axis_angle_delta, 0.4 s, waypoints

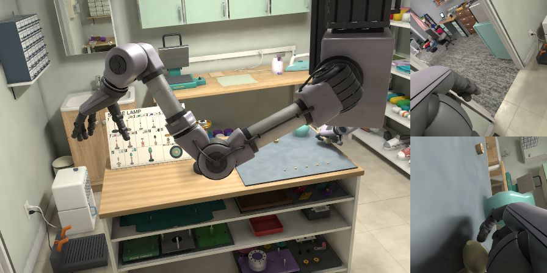R 77 -748 22, -8 -62 -78, 95 -27 12, 26, tips 15 18 108, 23 75 109, 5 43 74, -11 40 66, -27 38 59. L 593 425 535, 0 0 -100, -100 0 0, 96, tips 15 12 123, 26 -105 124, 5 -106 125, -16 -106 122, -40 -102 103. Base. Camera 27 1156 901, 34 -85 -41, -94 -34 -8

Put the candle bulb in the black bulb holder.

right position: -0.1 0.0 -0.3; rotation: 0.72 0.62 -0.31 0.2; gripper: 2.0; thumb: 0.0 0.1 0.0; index: 0.0 -0.9 0.0; middle: 0.0 0.0 0.0; ring: 0.0 0.0 0.0; little: 0.0 0.0 0.0
left position: 0.0 0.0 0.0
base: 0.0 0.0 0.0
